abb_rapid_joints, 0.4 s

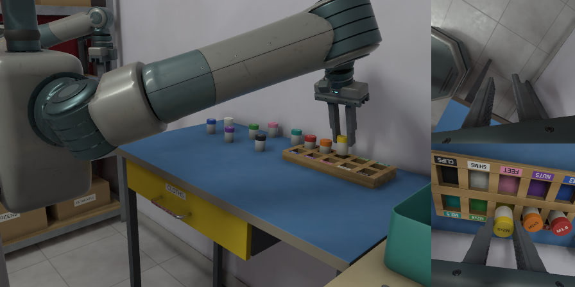R joints 118 41 -121 86 100 -67 40, 747 -320 857, 31 0 -95, -1 100 -1, 33. L joints 119 77 -94 123 109 -106 -2, 422 432 907, 0 0 -100, 77 64 0, 30. Torso joints 486. Base. Camera -170 -836 1155, 63 72 -30, 75 -66 1
T_ROB_R: MoveAbsJ [118.2,40.8,-121.1,85.6,100.1,-66.6,40.2], vmax, fine, tool0;
T_ROB_R: g_MoveTo 32.5;
T_ROB_L: MoveAbsJ [119.1,77.1,-94.0,122.9,109.0,-106.4,-1.9], vmax, fine, tool0;
T_ROB_L: g_MoveTo 30.0;
Set_torso [485.6];
Set_base [0.0,0.0,0.0];

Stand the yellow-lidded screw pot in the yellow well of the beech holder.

T_ROB_R: MoveAbsJ [117.0,40.7,-121.2,86.0,99.1,-65.5,41.0], vmax, fine, tool0;
T_ROB_R: g_MoveTo 28.8;
